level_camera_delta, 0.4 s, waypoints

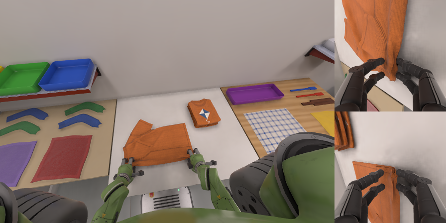R 145 751 203, -9 82 57, 11 57 -81, 26, tips 19 -21 147, 18 21 147, -18 21 147, -18 -21 147. L -210 751 153, -8 82 57, 12 57 -81, 26, tips 18 21 147, 18 -21 147, -18 -21 147, -18 21 147. Base. Head -8 55. Camera 1602, 0 82 57, 100 0 0

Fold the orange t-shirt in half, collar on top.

R504486471500500500510t500495500i500505500m500505500r500495500 L504486471500500500511t500505500i500494500m500495500r500505500 B500500500
